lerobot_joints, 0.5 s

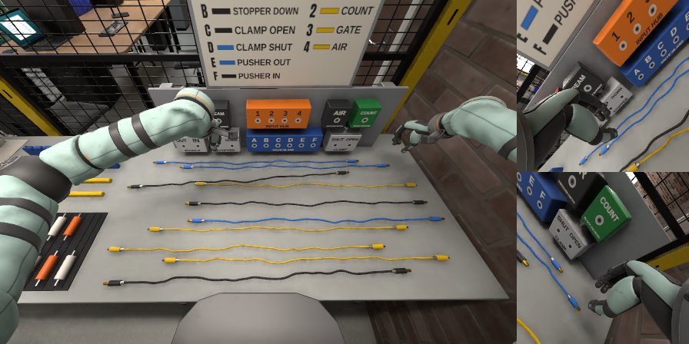R joints 49 79 -43 83 94 -58 23, 576 -454 125, 1 -5 -100, 99 14 0, 22, tips 13 22 104, 20 57 106, 5 57 105. L joints 69 46 -54 106 77 -108 101, 548 124 155, 0 5 -100, -100 -3 0, 22, tips 12 -22 105, 20 -57 105, 5 -57 105. Torso joints 252. Base. Head 0 45. Camera 134 -2 552, 62 0 -79, 0 -100 0
{"right_j1.pos": 48.7, "right_j2.pos": 78.7, "right_j3.pos": -43.0, "right_j4.pos": 82.7, "right_j5.pos": 93.8, "right_j6.pos": -57.7, "right_j7.pos": 22.6, "right_grip.pos": 28, "right_thumb_x.pos": 12.6, "right_thumb_y.pos": 21.9, "right_thumb_z.pos": 104.4, "right_index_x.pos": 19.6, "right_index_y.pos": 56.6, "right_index_z.pos": 105.8, "right_middle_x.pos": 5.3, "right_middle_y.pos": 56.8, "right_middle_z.pos": 105.2, "left_j1.pos": 68.9, "left_j2.pos": 46.2, "left_j3.pos": -53.5, "left_j4.pos": 106.2, "left_j5.pos": 76.9, "left_j6.pos": -108.5, "left_j7.pos": 101.5, "left_grip.pos": 28, "left_thumb_x.pos": 12.4, "left_thumb_y.pos": -21.6, "left_thumb_z.pos": 104.8, "left_index_x.pos": 20.2, "left_index_y.pos": -56.5, "left_index_z.pos": 105.2, "left_middle_x.pos": 5.3, "left_middle_y.pos": -56.6, "left_middle_z.pos": 104.9, "t1.pos": 252.2, "forward.pos": 0.0, "left.pos": 0.0, "turn_left.pos": 0.0, "pan.pos": -0.1, "tilt.pos": 45.0}

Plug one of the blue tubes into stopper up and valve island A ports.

{"right_j1.pos": 48.9, "right_j2.pos": 75.8, "right_j3.pos": -45.2, "right_j4.pos": 81.9, "right_j5.pos": 85.7, "right_j6.pos": -57.0, "right_j7.pos": 32.3, "right_grip.pos": 28, "right_thumb_x.pos": 12.7, "right_thumb_y.pos": 21.6, "right_thumb_z.pos": 104.5, "right_index_x.pos": 20.2, "right_index_y.pos": 56.7, "right_index_z.pos": 105.7, "right_middle_x.pos": 5.2, "right_middle_y.pos": 56.3, "right_middle_z.pos": 105.3, "left_j1.pos": 60.1, "left_j2.pos": 54.0, "left_j3.pos": -49.7, "left_j4.pos": 102.6, "left_j5.pos": 70.2, "left_j6.pos": -92.8, "left_j7.pos": 84.0, "left_grip.pos": 28, "left_thumb_x.pos": 12.4, "left_thumb_y.pos": -21.9, "left_thumb_z.pos": 104.0, "left_index_x.pos": 20.3, "left_index_y.pos": -56.7, "left_index_z.pos": 105.2, "left_middle_x.pos": 5.3, "left_middle_y.pos": -56.7, "left_middle_z.pos": 105.0, "t1.pos": 252.1, "forward.pos": 0.1, "left.pos": 0.0, "turn_left.pos": 0.0, "pan.pos": -0.1, "tilt.pos": 44.9}
